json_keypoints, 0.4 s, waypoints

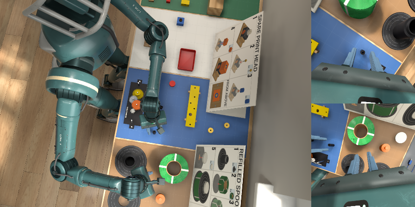R 378 -488 172, 29 17 -94, 50 -87 0, 24. L 359 -284 67, 13 -36 -92, -93 -36 1, 40. Base. Camera 382 -445 1368, -3 22 -98, 99 16 1
{"right": {"points": [343.1, -508.9, 284.9, 367.5, -469.3, 172.2, 389.4, -507.3, 172.1]}, "left": {"points": [342.7, -240.4, 177.3, 330.5, -294.9, 66.9, 386.7, -273.2, 66.4]}, "base": [0.0, 0.0, 0.000]}

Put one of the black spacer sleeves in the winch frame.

{"left": {"points": [341.9, -240.6, 156.5, 329.9, -295.8, 46.4, 386.5, -275.0, 46.3]}, "base": [-0.1, -0.2, 0.000]}
